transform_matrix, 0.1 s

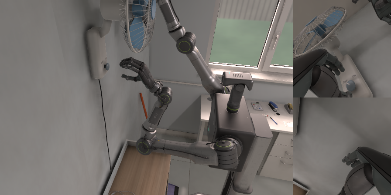R 644 -208 1806, 0 0 -100, 100 0 0, 114, tips 18 -13 147, 25 124 148, 5 125 149, -15 125 145, -33 123 122. L 636 104 1704, 100 0 0, 0 0 -100, 57, tips 18 -18 148, 25 -93 149, 5 -92 149, -15 -94 145, -33 -97 130. Camera 320 1033 2179, 18 -82 -55, -98 -22 1
right matrix: 0.000 1.000 -0.003 0.644 1.000 0.000 0.000 -0.208 0.000 -0.003 -1.000 1.806; gripper: 0.114; thumb: 0.018 -0.013 0.147; index: 0.025 0.124 0.148; middle: 0.005 0.125 0.149; ring: -0.015 0.125 0.145; little: -0.033 0.123 0.122
left matrix: 0.001 0.004 1.000 0.636 -1.000 0.002 0.001 0.104 -0.002 -1.000 0.004 1.704; gripper: 0.057; thumb: 0.018 -0.018 0.148; index: 0.025 -0.093 0.149; middle: 0.005 -0.092 0.149; ring: -0.015 -0.094 0.145; little: -0.033 -0.097 0.130

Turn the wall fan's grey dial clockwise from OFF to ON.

right matrix: 0.000 1.000 -0.001 0.645 1.000 0.000 -0.001 -0.208 -0.001 -0.001 -1.000 1.806
left matrix: 0.001 0.004 1.000 0.677 -1.000 0.002 0.001 0.111 -0.002 -1.000 0.004 1.713; gripper: 0.049; thumb: 0.018 -0.022 0.148; index: 0.025 -0.088 0.149; middle: 0.005 -0.089 0.149; ring: -0.015 -0.089 0.145; little: -0.033 -0.093 0.130
